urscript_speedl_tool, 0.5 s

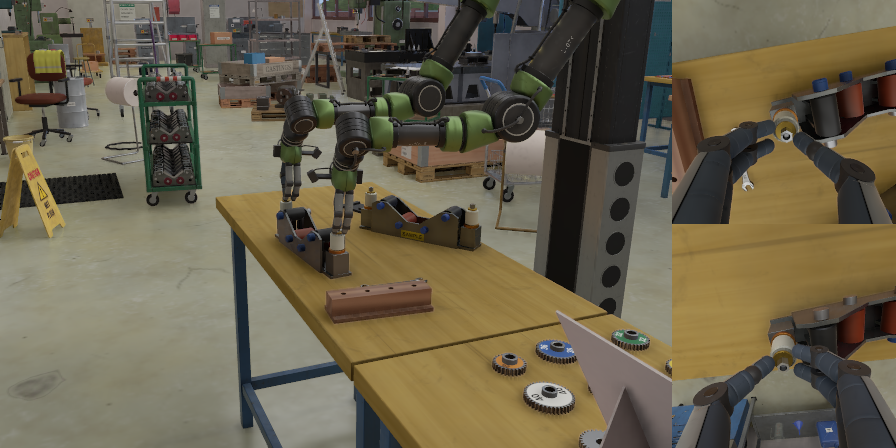R -132 470 1750, -8 100 -3, 34 0 -94, 19, tips 0 -19 146, 12 17 146, -12 17 147. L 7 470 1472, -9 100 0, -12 -1 99, 19, tips 0 19 145, 12 -18 147, -12 -17 147. Base. Camera 595, 0 30 95, 100 0 0

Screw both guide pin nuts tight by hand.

speedl(in_tool([0.000, -0.004, -0.001, 0.01, -0.01, -0.64]), a=5) # right
rq_move(217) # right
set_thumb([0.000, 0.000, 0.000]) # right
set_index([0.000, 0.000, 0.000]) # right
set_middle([0.000, 0.000, 0.000]) # right
speedl(in_tool([-0.001, 0.003, 0.000, -0.01, -0.01, -0.63]), a=5) # left
rq_move(217) # left
set_thumb([0.000, 0.000, 0.000]) # left
set_index([0.000, 0.000, 0.000]) # left
set_middle([0.000, 0.000, 0.000]) # left
set_base([0.000, 0.000, 0.000])
